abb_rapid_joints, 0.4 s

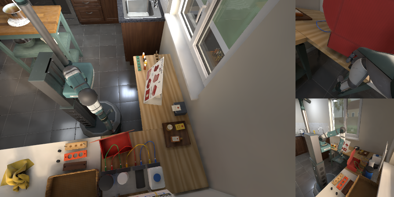R joints 55 62 135 -55 30, 303 -291 809, 30 10 -95, 20 -98 -4, 34, tips 15 13 110, 15 80 110, 6 44 74. Torso joints 746. Base. Camera 512 -613 2037, 8 44 -89, 100 -6 6
MoveAbsJ [54.6,61.9,135.0,-55.4,30.1], vmax, fine, tool0;
g_MoveTo 33.9;
Set_thumb [15.2,13.1,109.6];
Set_index [15.2,80.2,110.3];
Set_middle [5.9,43.8,74.0];
Set_torso [746.4];
Set_base [0.0,0.0,0.0];

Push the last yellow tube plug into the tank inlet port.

MoveAbsJ [55.0,63.2,134.8,-58.0,30.0], vmax, fine, tool0;
g_MoveTo 34.4;
Set_thumb [15.8,12.3,109.2];
Set_index [15.4,80.6,109.9];
Set_middle [5.9,43.8,74.1];
